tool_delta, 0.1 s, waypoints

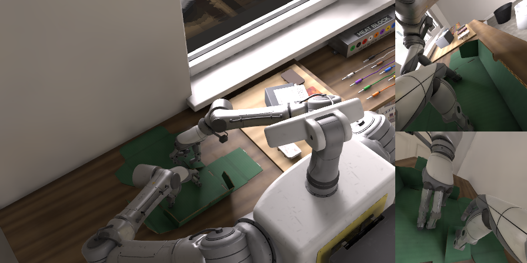R -173 1567 1220, -16 97 -18, -97 -19 -16, 13, tips 16 31 123, 18 74 123, 7 47 80, -11 44 72. L -175 1587 1105, 4 100 2, -69 4 -73, 104, tips 8 13 132, 25 -111 135, 7 -113 135, -11 -44 71. Base. Camera 2383, -6 75 66, 100 8 0

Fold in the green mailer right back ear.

R502508521500499499505t499495500i500499500m500500499r499499500 L500503518500502500490t501493501i500498500m497500502r500500499 B500500500
